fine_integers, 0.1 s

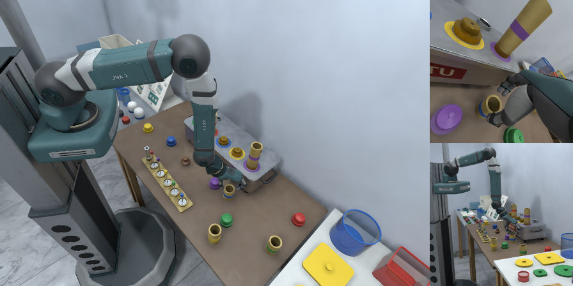R 539 -69 77, 0 0 -100, 99 -17 0, 52, tips 15 13 124, 24 80 126, 7 80 125. Camera 330 -589 900, 17 68 -72, 98 -18 6
53906,-6903,7715,24018,20220,-20,5220,1495,1303,12437,2429,8020,12555,685,8027,12509

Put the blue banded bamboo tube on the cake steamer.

53909,-6899,5805,24020,20223,-24,4485,1495,1703,12437,2429,7520,12555,685,7527,12509
